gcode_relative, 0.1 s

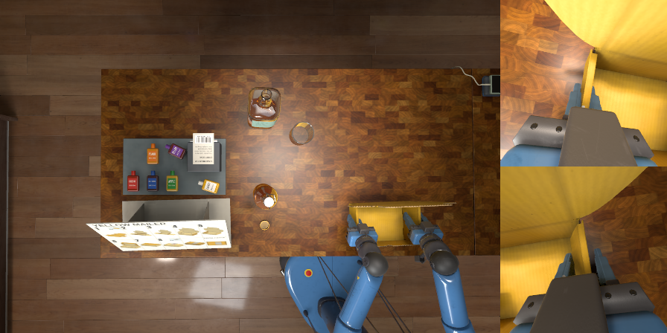R 525 -115 37, 53 -3 -85, 5 -100 7, 41. L 512 111 25, 51 2 -86, 5 -100 0, 13. Base. Camera 692 519 1175, 2 -1 -100, 1 -100 1

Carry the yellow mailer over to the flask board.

T1 G91 G1 X0.0 Y0.0 Z0.0 A0.0 B0.0 C0.0 S10.5
T2 G91 G1 X0.0 Y0.0 Z0.0 A0.0 B0.0 C0.0 S8.0
